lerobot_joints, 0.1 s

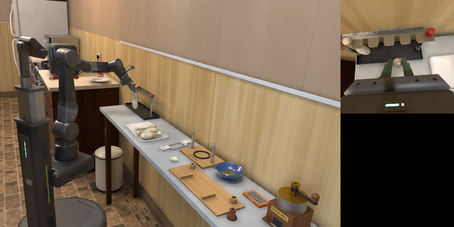R joints 1 12 85 -22 54 40, 561 -140 182, 48 -31 -82, -54 -84 0, 27. Torso joints 287. Base. Camera -1105 -1330 691, 84 45 -31, 48 -87 6
{"j1.pos": 1.5, "j2.pos": 12.2, "j3.pos": 85.2, "j4.pos": -21.7, "j5.pos": 53.9, "j6.pos": 39.7, "grip.pos": 25, "t1.pos": 286.6, "forward.pos": 0.0, "left.pos": 0.0, "turn_left.pos": 0.0}

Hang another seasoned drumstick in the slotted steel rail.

{"j1.pos": -3.0, "j2.pos": 16.2, "j3.pos": 81.2, "j4.pos": -24.0, "j5.pos": 55.0, "j6.pos": 44.4, "grip.pos": 24, "t1.pos": 286.7, "forward.pos": 0.0, "left.pos": 0.0, "turn_left.pos": 0.0}
